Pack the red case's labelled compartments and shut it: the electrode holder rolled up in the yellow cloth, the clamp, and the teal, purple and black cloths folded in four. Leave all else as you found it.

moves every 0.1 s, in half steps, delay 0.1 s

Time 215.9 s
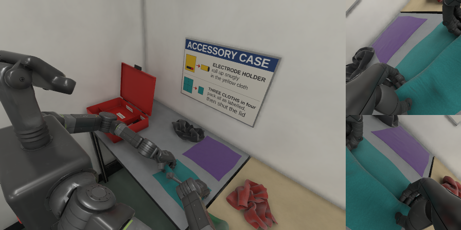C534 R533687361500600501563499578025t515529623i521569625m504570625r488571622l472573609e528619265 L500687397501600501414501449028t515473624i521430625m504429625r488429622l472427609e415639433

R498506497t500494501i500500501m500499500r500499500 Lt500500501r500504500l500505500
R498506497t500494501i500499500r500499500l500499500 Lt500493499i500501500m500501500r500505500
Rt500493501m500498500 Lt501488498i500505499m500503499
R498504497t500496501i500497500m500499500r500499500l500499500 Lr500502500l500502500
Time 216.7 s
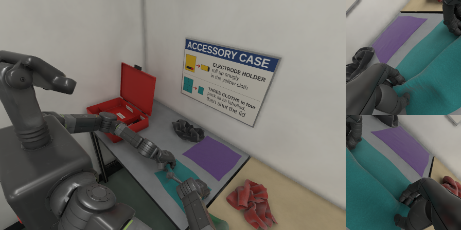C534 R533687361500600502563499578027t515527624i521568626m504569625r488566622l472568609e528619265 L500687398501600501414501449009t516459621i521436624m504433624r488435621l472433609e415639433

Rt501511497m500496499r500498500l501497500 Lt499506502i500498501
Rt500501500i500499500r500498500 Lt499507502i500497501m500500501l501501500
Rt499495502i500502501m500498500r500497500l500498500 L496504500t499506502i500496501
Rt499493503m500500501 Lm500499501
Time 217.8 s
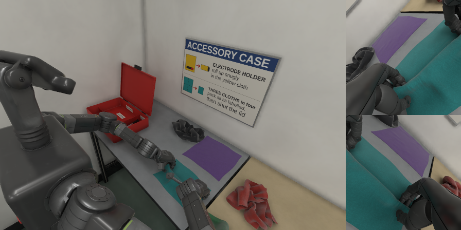C534 R533687361501600502563498578012t516536623i521561624m504564624r488560622l472562609e528619265 L500687397501600501414501449016t515466623i521436625m504433624r488437621l473436609e415639433

Rt499495502i500502501r500503500l500503500 Lt501491498i500504499r500501500
R496506498t500497501r500498500l500498500 Lt501490496i500507498m500504499r500502500l500501500
R496504498t500502500i500499500r500496500l500496500 Lt500493497m500504499r500503500l500502500
Rt500506499i500496499m500498500r500496500l500496500 Lt500497499i500503500
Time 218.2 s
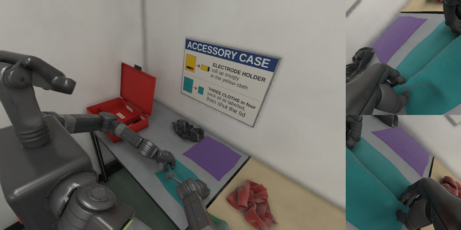C534 R533687361500600502563499578013t516535623i521562625m504565625r488563622l472565609e528619265 L500687397501600501414501449004t516457621i521440624m504435624r488438621l473436609e415639433

hold
Rt501510496i500494498m500496499r500498500l500498500 Lt500494498i500504499m500503500
Rt501511496i500494498m500495499r500498500 Lt501493498i500505499m500503500r500501500l500501500
R498506497t501511496i500494498m500495499l500498500 Lt501492497l500502500
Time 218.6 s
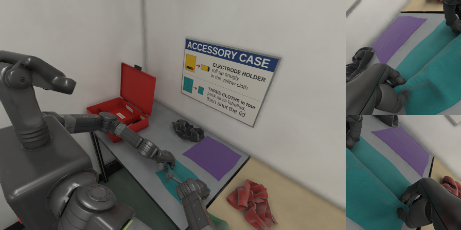C534 R533687361500600502563499578004t516541622i521558624m504564625r488559622l472561609e528619265 L500687397501600501414501449000t516455620i521441624m504439624r488440621l472438609e415639433

Li500506498r500502500
Rt501509496i499493498m500496499r500499500 Lt501492497i500507498m500503499l500502500
Rt501509496
R499506498r500499500 Lr500501500
Rl500499500 Lt501491497l500501500
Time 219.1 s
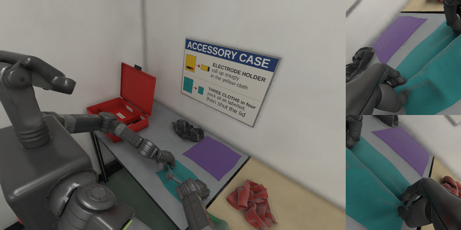C534 R533688361500600502563498578000t515544621i521558624m504560624r488557622l472558609e528619265 L500687397501600501414501449000t517454621i521441624m504441624r488443621l472441609e415639433

Rt502510496m500497499r500499500 Lr500501500
Li499508498
Ri500492497 Lr500501500
L498504501t501491496m500503500l500501500
R499504498 Lt501490496i500509497r500501500
Ri499492498
R499506498 Lm500503499r500501500l500501500
Li499509497
R499506498t502511496m500497499r500499500l500499500 Lt500489496
hold
Ri500492497 Lt501489495r500501500
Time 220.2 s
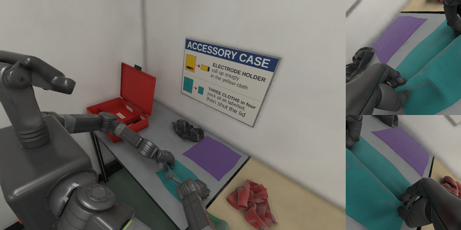C534 R533687361500600502563498578000t515543622i521557625m504559624r488555622l472557609e528619265 L500687397501600501414501449000t516455622i521441625m504442624r488445621l472443609e415639433

Rm500496499 Li500510497m500503499
Ll500501500
R499504498t501512495i499491497 L498502501
R496500498r500499500 L497498499
R495494496l501499500 L496492498
R495484496 L493482497
R493474497497500499500 L492474495
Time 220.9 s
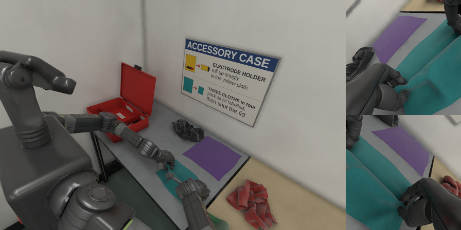C534 R533687360500600501563499578000t515544622i521557625m504558624r488554622l472557609e528619264 L500686397500600501414501449000t517454621i522441625m504444624r488446621l472444609e415638433

R492468495 L492470495498500501500
R491468496498500501500 L492470495
R491468494498500501500 L491470494
R491470494 L490470492
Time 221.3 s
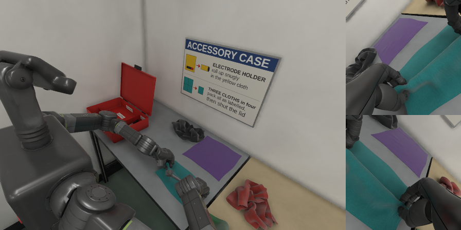C534 R531681359500600500563500578000t515544622i521557625m504558624r488554622l473556609e528616263 L499681396500600500414500449000t517454621i522441625m504444624r488446621l472444609e415636434

R489470493 L489470493
R489470493 L488472491
R487472489 L488472491
R487472489 L487472489
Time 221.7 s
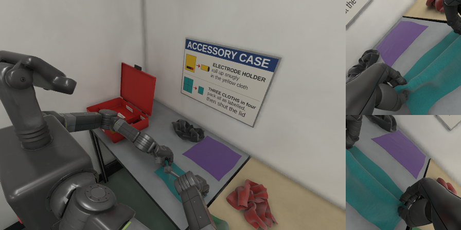C534 R530675357500600499563501578000t515544622i521557625m504558624r488554622l473556609e527614261 L497675394500600500414500449000t517454621i522441625m504444624r488446621l472444609e416635435

R485472490 L487472489e507484503
R487472489 L487472489
R487472489 L488474491
R488472491 L487474489
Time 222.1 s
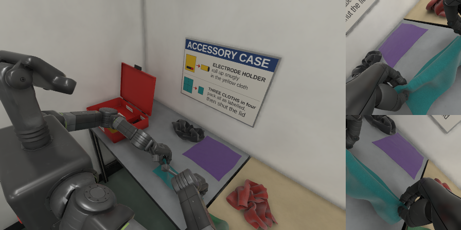C534 R527670355500600499563501578000t515544622i521557625m504558624r488554622l473556609e527612259 L495670392500600500414500449000t517454621i522441625m504444624r488446621l472444609e417632435

R488474491 L488474491
R488476491 L489476493
R490480495 L490482495
R492486498 L492486495
